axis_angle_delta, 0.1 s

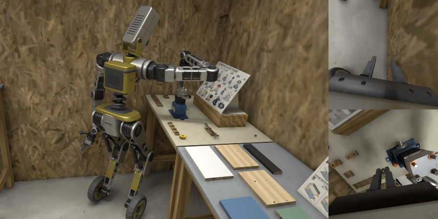R 335 -241 990, 0 0 -100, -85 -53 -1, 12. L 19 411 367, -23 46 -86, 83 56 8, 40. Base. Camera -1232 -899 1448, 84 41 -36, 48 -87 11

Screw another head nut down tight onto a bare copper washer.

right position: -2.6 -2.1 3.5; rotation: -0.01 0.02 1.00 25.5; gripper: 0.0
left position: 0.0 0.0 0.0
base: 0.0 0.0 0.0
